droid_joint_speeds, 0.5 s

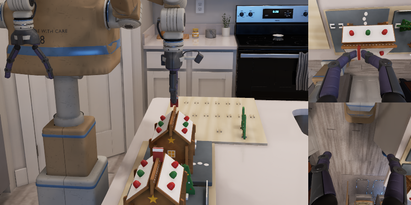R joints 126 -13 -105 79 -73 39 93, 347 7 290, 0 0 -100, 0 100 0, 126, tips 0 -74 146, 0 74 147. L joints 121 -1 116 89 65 32 3, 389 482 234, -2 1 -100, 100 1 -2, 2, tips 0 8 146, 0 -10 146. Torso joints 651. Base. Camera 1588 587 604, -94 -13 -30, -13 99 -2

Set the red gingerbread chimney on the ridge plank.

[0.00, 0.00, 0.00, 0.00, 0.00, 0.00, 0.00, 0.00, 0.000, 0.000, 0.000, 0.000, 0.000, 0.000, -0.03, 0.01, 0.06, 0.05, -0.09, -0.06, -0.07, 1.00, 0.000, 0.000, 0.000, 0.000, 0.000, 0.000, -0.002, 0.000, 0.000, 0.000]
